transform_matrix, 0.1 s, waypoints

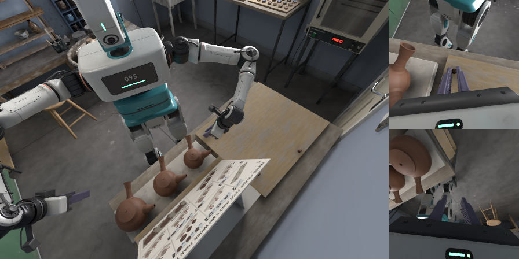R 450 -327 197, -41 13 -90, -30 -96 -1, 45. L 313 246 40, -37 -33 -87, -67 74 0, 16. Base. Camera 766 72 836, -53 13 -84, 37 93 -9
right matrix: 0.865 -0.296 -0.406 0.450 -0.265 -0.955 0.130 -0.327 -0.426 -0.005 -0.905 0.197; gripper: 0.045
left matrix: -0.640 -0.675 -0.367 0.313 -0.587 0.738 -0.333 0.246 0.495 0.002 -0.869 0.040; gripper: 0.016
base: 0.000 0.000 0.000

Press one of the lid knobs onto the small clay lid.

right matrix: 0.865 -0.295 -0.407 0.450 -0.266 -0.955 0.127 -0.327 -0.426 -0.002 -0.905 0.197
left matrix: -0.640 -0.676 -0.364 0.318 -0.586 0.737 -0.338 0.240 0.497 -0.003 -0.868 0.067; gripper: 0.000
base: 0.000 0.000 -0.001
